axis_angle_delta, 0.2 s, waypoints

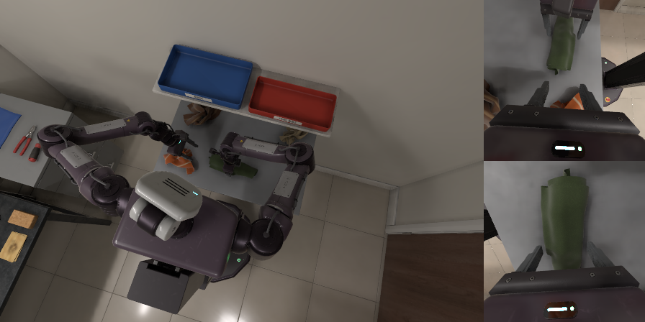R 377 -25 799, 3 0 -100, 100 -1 3, 88. L 371 164 872, -2 -57 -82, -100 2 1, 60. Base. Camera 66 -163 2041, 27 8 -96, 27 -96 0

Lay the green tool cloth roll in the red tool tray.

right position: 0.0 -0.1 -1.0; rotation: -0.18 -0.86 -0.48 0.9
left position: 0.0 0.0 0.0; rotation: -0.04 0.04 1.00 0.3
base: -0.1 0.0 0.0
